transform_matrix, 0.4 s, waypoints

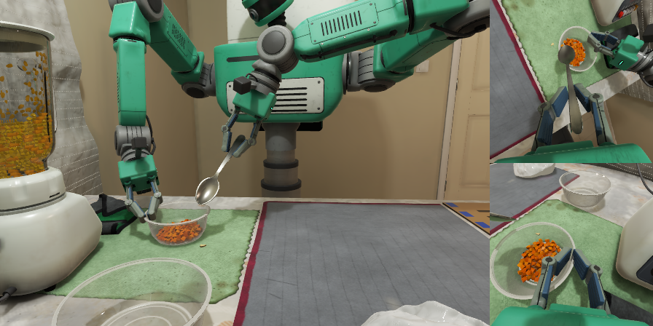R 564 -136 52, 60 56 -56, 60 -78 -14, 4. L 447 -2 162, 24 -40 -88, 6 -90 43, 13. Base. Camera 1014 226 266, -92 -33 -21, -33 94 -3
right matrix: 0.520 0.605 0.603 0.564 0.257 -0.784 0.565 -0.136 0.814 -0.139 -0.564 0.052; gripper: 0.004
left matrix: 0.969 0.058 0.239 0.447 0.153 -0.903 -0.401 -0.002 0.192 0.425 -0.884 0.162; gripper: 0.013
base: 0.000 0.000 0.000

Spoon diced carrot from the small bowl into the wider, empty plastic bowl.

right matrix: 0.521 0.605 0.603 0.563 0.257 -0.784 0.565 -0.137 0.814 -0.139 -0.564 0.052; gripper: 0.000
left matrix: 0.965 0.219 0.143 0.436 0.260 -0.856 -0.446 -0.067 0.025 0.468 -0.883 0.163; gripper: 0.007
